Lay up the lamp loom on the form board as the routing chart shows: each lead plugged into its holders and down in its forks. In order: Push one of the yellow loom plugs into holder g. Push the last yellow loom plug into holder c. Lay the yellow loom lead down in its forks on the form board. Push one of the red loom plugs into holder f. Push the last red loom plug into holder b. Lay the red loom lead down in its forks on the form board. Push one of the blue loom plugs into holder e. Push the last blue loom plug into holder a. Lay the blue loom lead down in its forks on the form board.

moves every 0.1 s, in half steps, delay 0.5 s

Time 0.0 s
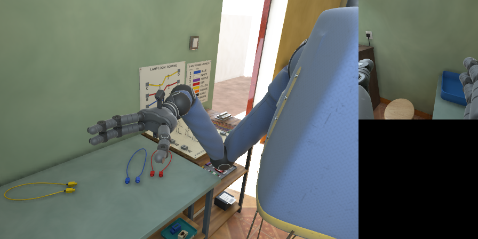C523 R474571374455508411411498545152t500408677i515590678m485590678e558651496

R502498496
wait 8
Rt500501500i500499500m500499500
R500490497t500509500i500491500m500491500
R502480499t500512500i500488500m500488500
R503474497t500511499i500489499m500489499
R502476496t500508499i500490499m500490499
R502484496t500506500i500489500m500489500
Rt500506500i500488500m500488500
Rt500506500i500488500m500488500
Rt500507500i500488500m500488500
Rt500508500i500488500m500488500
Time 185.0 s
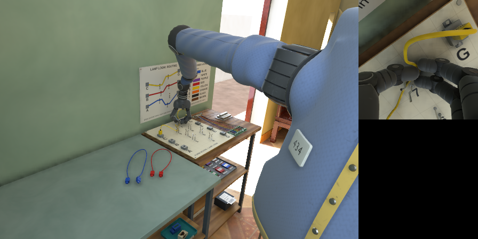C523 R510665622498599514599500515000t500490659i515508661m485504660e505523512

Rt500505497i500496498m500497498
Rt500499498i500502499m500504499
R502498497t500491499i500510499m500513500
Rt500487500i500514500m500517500
Rt500488501
Rt500494500
Rm500503500
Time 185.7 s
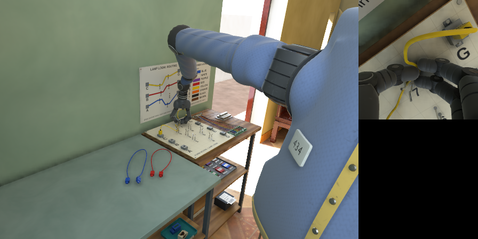C523 R510665622498599514599500515000t500490659i515508660m485504660e505523512

hold
hold
hold
hold
hold
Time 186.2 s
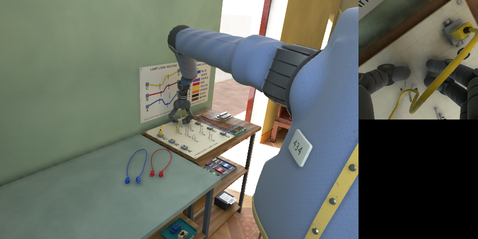C523 R510665622498599514599500515022t500476658i515522660m485521660e505523512

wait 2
R503488495
R503478495503500499500e505494503
R502464492e498486499
R500456488503500502500
R502456485504502500500
R502460480506504501500
R498462467509510501500
R499466453512516500500
R499472453510514499500
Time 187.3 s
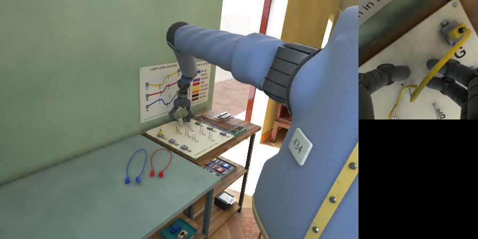C523 R510660622498599515599500515023t500476658i515522660m485522660e501517510

R502478464507510500500
R503488483504506500500
R503496495
hold
hold
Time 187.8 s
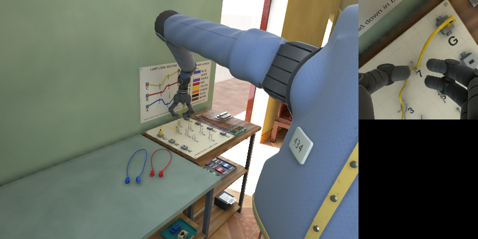C523 R510651615498597522600500508023t500476658i515522660m485522660e490509501

hold
hold
R500494496
hold
R501496498
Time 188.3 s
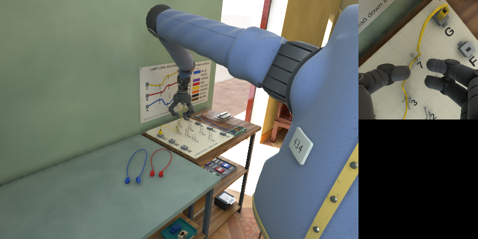C523 R510649611499597526600500503023t500476658i515522660m485522660e485506497

hold
hold
hold
R506496485504500500500
R512496470509500501500
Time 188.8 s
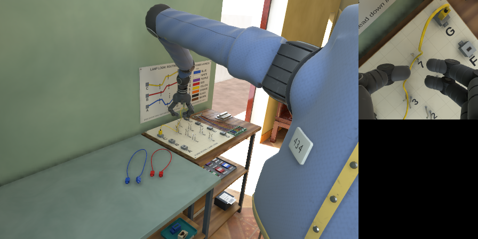C523 R509649610500597526600500503023t500476658i515522660m485522660e485506496

R521496452515500502500
R527496437520500502500
R532496428524502502500
R533498427525502501500e452502452
R534498429525500501500e457504455
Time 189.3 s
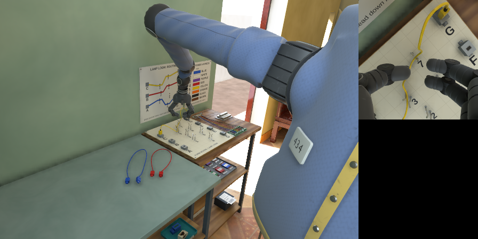C523 R510649608499596529600500504023t500476658i515522660m485522660e481505494

R532500433523500500500e463510460
R524500447519502499500
R515498465512502500500
R508498482504500500500
hold
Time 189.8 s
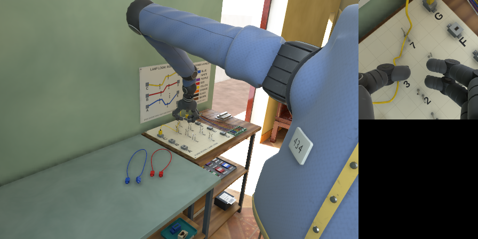C523 R518648591498587549600501504023t500476658i515522660m485522660e468503480

R503496499
hold
hold
hold
hold
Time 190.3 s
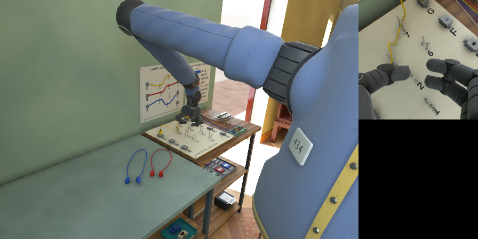C523 R522648582498582557600501504023t500476658i515522660m485522660e463503474

R503498499
hold
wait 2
R497494510504504500500
R488492525507506500500
R478492543513510498500
